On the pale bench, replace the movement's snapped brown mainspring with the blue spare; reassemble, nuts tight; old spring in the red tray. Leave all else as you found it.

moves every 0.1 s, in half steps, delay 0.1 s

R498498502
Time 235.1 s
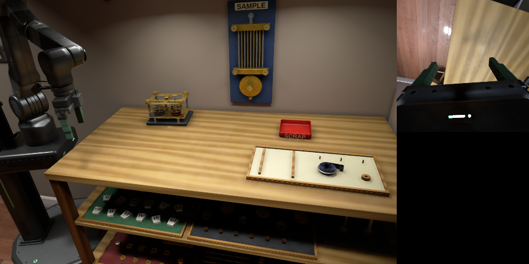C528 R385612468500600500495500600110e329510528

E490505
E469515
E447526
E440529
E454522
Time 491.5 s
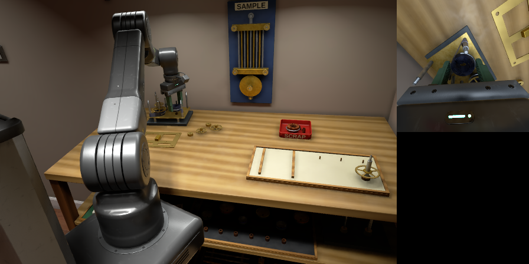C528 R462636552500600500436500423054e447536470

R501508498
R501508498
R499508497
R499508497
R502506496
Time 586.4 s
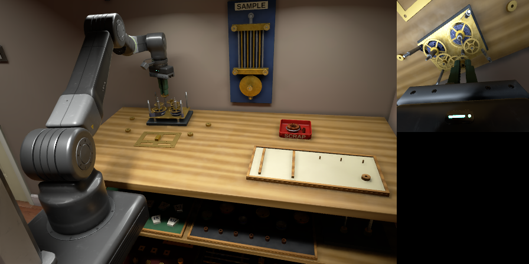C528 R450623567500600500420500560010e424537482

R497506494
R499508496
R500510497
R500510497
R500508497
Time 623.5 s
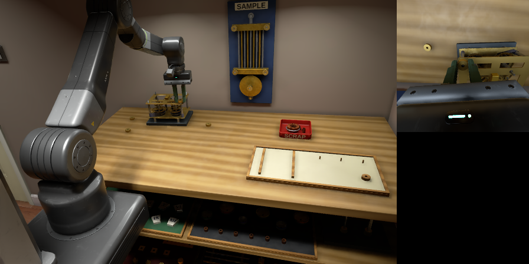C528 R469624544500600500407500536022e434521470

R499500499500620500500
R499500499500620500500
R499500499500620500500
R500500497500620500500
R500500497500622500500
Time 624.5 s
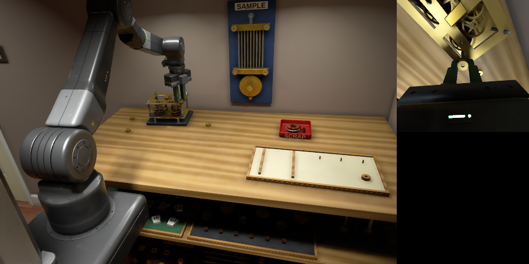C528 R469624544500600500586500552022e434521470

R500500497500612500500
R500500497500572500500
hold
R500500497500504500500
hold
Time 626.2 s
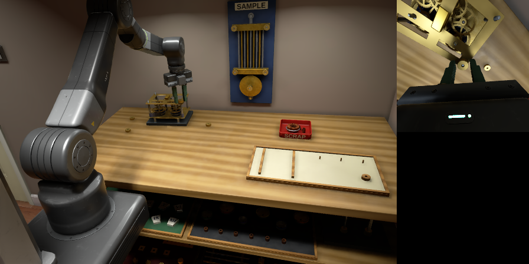C528 R469624544500600500577500564030e434521470

R500500497500380500500
R500500497500380500500
R500498497500380500500
R499498499501380501500
R499498499501380501500
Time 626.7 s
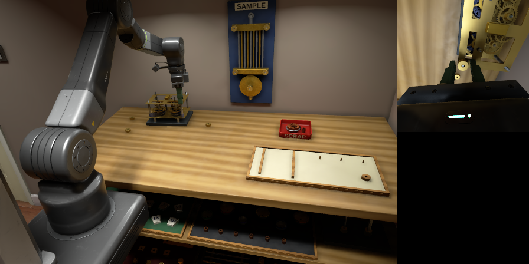C528 R469624544500600500477500597030e434521470

R501498499500380500500
R500498497500378500500
R499498499500378500500
R499498499500380500500
R499498499500380500500
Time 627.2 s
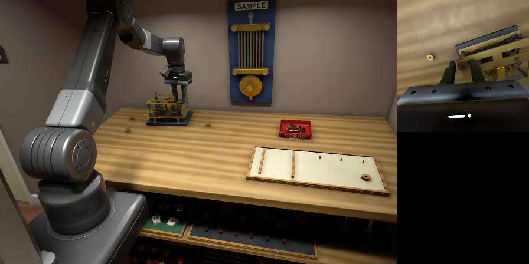C528 R469624544500600500402500521030e434521470

R500500497500380500500
R500498497500380500500
R500498497500380500500
R499498499501380499500
R499498499501380499500
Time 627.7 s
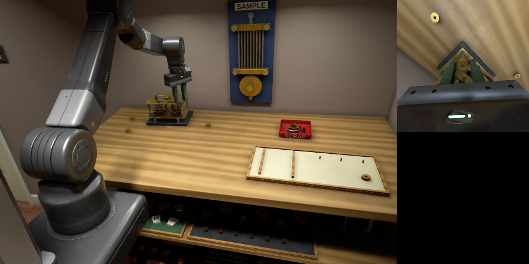C528 R469624544500600500438500422030e434521470

R499498499500380500500
R500498497500388500500
R501500499500428500500
hold
R499498499
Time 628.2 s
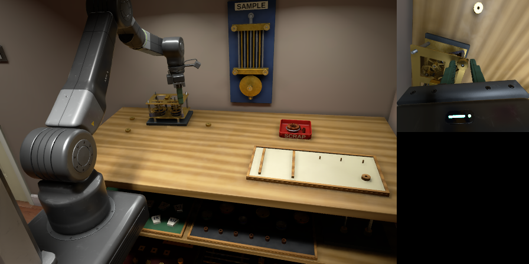C528 R469624544500600500520500402030e434521470

hold
R499498499500500500470
hold
hold
R500498497
hold
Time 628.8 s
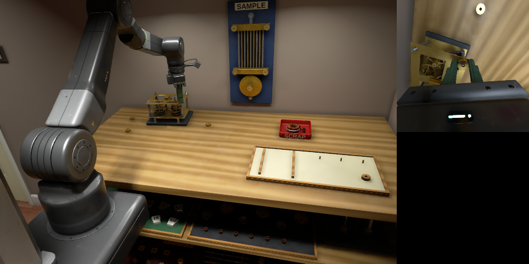C528 R469624544500600500520500402022e434521470

hold
R500498497500508500500
R500498497500550500500
R500498497500594500500
R500498497500616500500
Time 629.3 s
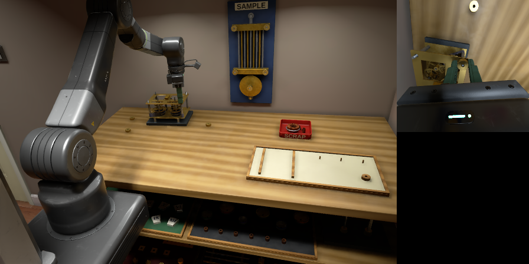C528 R469624544500600500485500401022e434521470

R500498497500620500500
R500498497501620499500
R500498497501620499500
R500498497500620500500
R499498499500620500500
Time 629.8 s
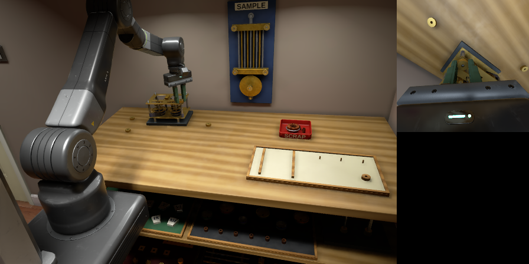C528 R469624544500600500405500470022e434521470

R499498499500620500500
R499498499500622500500
R500498497500622500500
R500498497500620500500
R500498497500620500500
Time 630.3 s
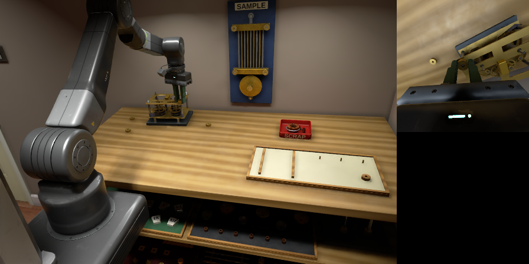C528 R469624544500600500431500573022e434521470

R499498499500620500500
R499498499500620500500
R499498499500620500500
R499498499500620500500
R500498497500620500500
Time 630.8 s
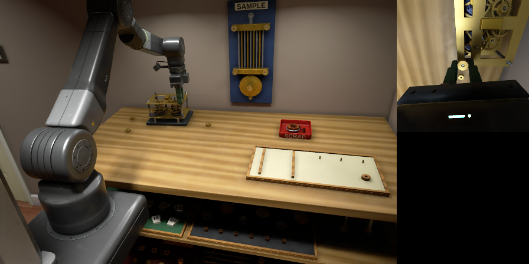C528 R469624544500600500535500594022e434521470

R500498497500622500500
R499498499500622500500
R499498499500620500500
R499498499500612500500
R499498499500570500500
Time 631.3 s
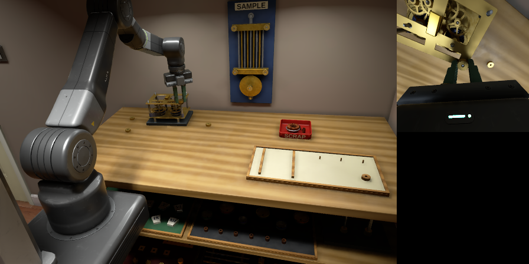C528 R469624544500600500599500511022e434521470

R499498499500526500500
hold
hold
R499498499500500500510
R500498497500500500508
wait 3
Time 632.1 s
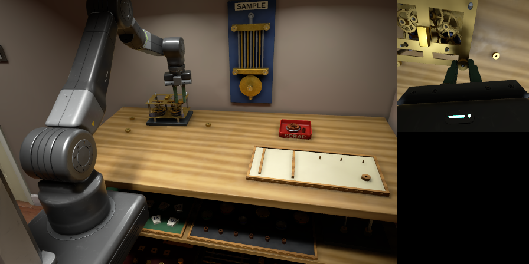C528 R469624544500600500600500500025e434521470

R499498499
R499498499500492500500
R499500499500450500500
R500500497500406500500
R500498497500384500500
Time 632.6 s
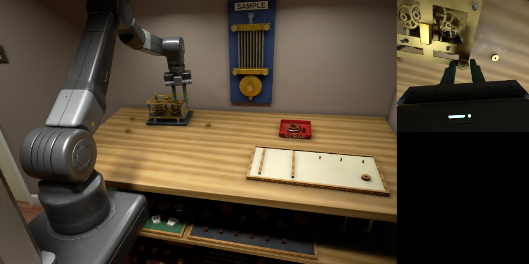C528 R469624544500600500597500525030e434521470

R499498499500380500500
R499498499500380500500
R499498499500380500500
R500498497500380500500
R500498497500380500500
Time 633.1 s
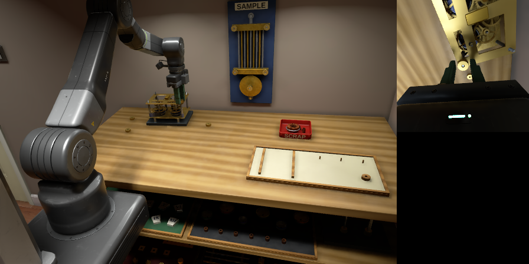C528 R469624544500600500521500598030e434521470

R500498497500380500500
R499498499500378500500
R500498500500378500500
R500498500500380500500
R500500497500380500500
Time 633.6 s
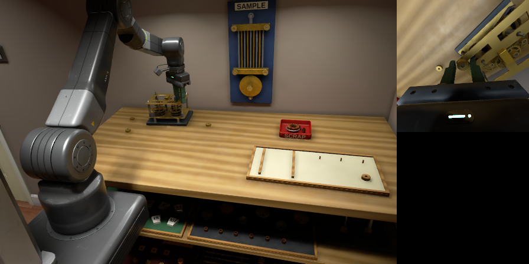C528 R469624544500600500421500561030e434521470

R500498497500380500500
R500498497500380500500
R499498499500380500500
R499498499500380500500
R499498499500380500500
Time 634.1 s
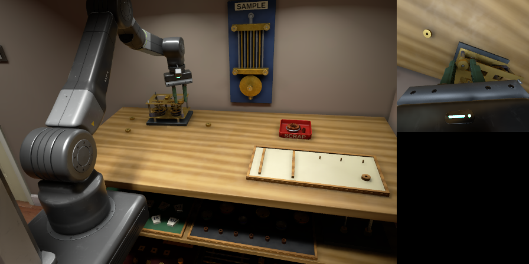C528 R469624544500600500410500456030e434521470

R500498497500380500500
R500498497500380500500
R500498497500380500500
R499500499500388500500
R499500499500428500500
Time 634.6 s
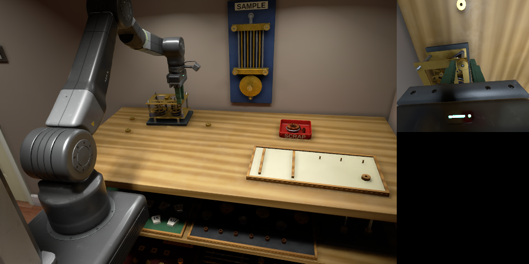C528 R469624544500600500499500400030e434521470

hold
hold
hold
R500498497501500499470
hold
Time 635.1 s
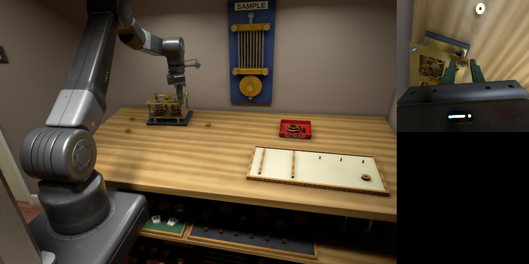C528 R469624544500600500520500402030e434521470

R499498499500500500500
hold
hold
hold
R500498497500524500500
R500498497500568500500
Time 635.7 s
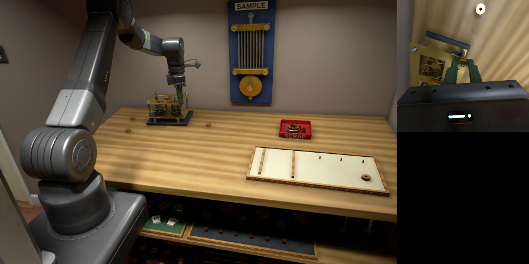C528 R469624544500600500514500401023e434521470

R500498497500600500500
R500498497500612500500
R500498497500612500500
R500498497500612500500
R500498497500612500500
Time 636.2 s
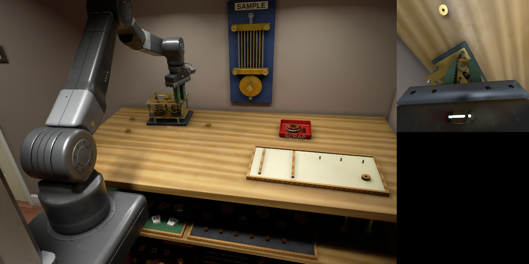C528 R469624544500600500425500434023e434521470

R500498497500612500500
R499498499500612500500
R499498499500612500500
R500498497500612500500
R500498497500612500500
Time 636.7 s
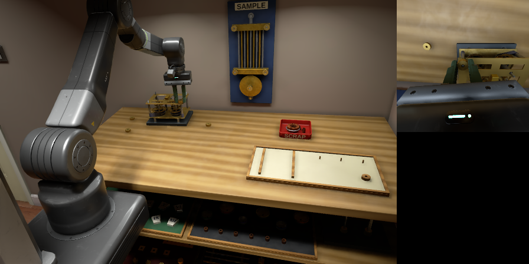C528 R469624544500600500405500532023e434521470

R500498497500612500500
R500498497500612500500
R499498499500610500500
R499498499500610500500
R499498499500612500500
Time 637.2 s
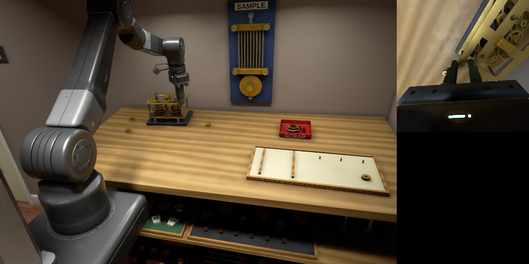C528 R469625544500600500478500598023e434521470

R499498499500612500500
R499498499500612500500
R499498499500612500500
R499498499500612500500
R499498499500612500500
